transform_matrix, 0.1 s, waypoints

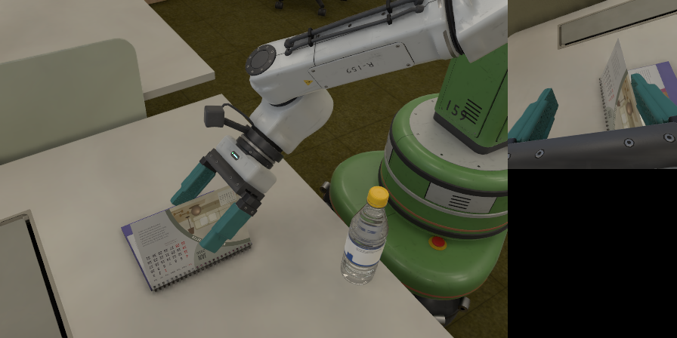R 757 184 121, 79 13 -60, 7 -99 -12, 94. Camera 882 608 635, -33 -65 -69, -89 45 1
matrix: 0.610 0.067 0.790 0.757 -0.054 -0.991 0.126 0.184 0.791 -0.120 -0.601 0.121; gripper: 0.094

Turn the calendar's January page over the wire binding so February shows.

matrix: 0.651 0.067 0.756 0.761 0.055 -0.998 0.041 0.199 0.757 0.015 -0.653 0.120
